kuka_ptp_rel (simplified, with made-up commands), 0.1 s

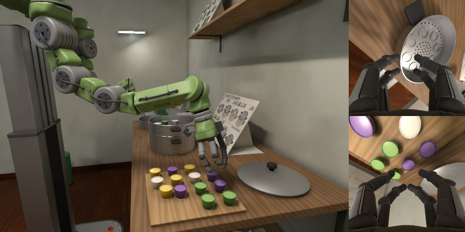R joints 25 19 34 50 143 101 76, 612 -473 949, 25 -23 -94, 67 74 0, 50, tips 18 -33 147, 18 33 147, -18 8 147, -18 -8 147. L joints 60 -4 53 55 158 131 -133, 390 528 943, 35 -22 -91, 77 -48 42, 29, tips 18 23 146, 18 -23 146, -18 -23 146, -18 23 147. Torso joints 799. Base. Camera 365 -1035 1242, 18 96 -21, 98 -19 -2

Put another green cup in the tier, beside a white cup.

R: PTP_REL {A1 1.39, A2 4.12, A3 -3.35, A4 -3.24, A5 1.68, A6 -3.64, A7 0.72}
R: GRIP(49.6)
L: GRIP(29.1)
